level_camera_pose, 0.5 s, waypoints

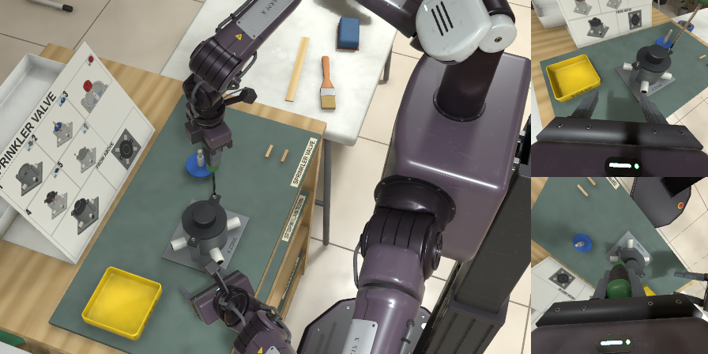R -96 1175 895, 0 100 0, 50 0 -87, 29. L -107 1305 665, -44 64 63, 82 0 58, 76. Base. Camera 1434, 1 81 58, 100 -1 0
R476794474500600500550500413029 L473826416456564563582500558076 B500500500

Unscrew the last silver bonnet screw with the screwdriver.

R476796474500600500584500446000 L473826416456564563582500557076
